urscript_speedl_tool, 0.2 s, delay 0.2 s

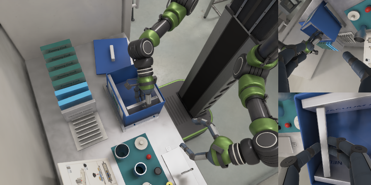R 87 838 377, -2 95 -30, -41 26 87, 10, tips 0 -15 145, 12 13 146, -12 13 146. L 237 700 202, -58 56 59, -47 36 -80, 74, tips 0 46 146, 12 -45 147, -12 -45 147. Base. Camera 1823, 8 89 45, 100 -9 0

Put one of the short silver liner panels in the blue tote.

speedl(in_tool([0.000, 0.000, 0.000, 0.00, 0.00, 0.00]), a=5) # right
rq_move(227) # right
set_thumb([0.000, -0.022, 0.006]) # right
set_index([0.000, 0.020, 0.005]) # right
set_middle([0.000, 0.020, 0.005]) # right
speedl(in_tool([0.000, 0.000, 0.000, 0.00, 0.00, 0.00]), a=5) # left
rq_move(104) # left
set_thumb([0.000, 0.000, 0.000]) # left
set_index([0.000, 0.000, 0.000]) # left
set_middle([0.000, 0.000, 0.000]) # left
set_base([0.000, 0.000, 0.00])
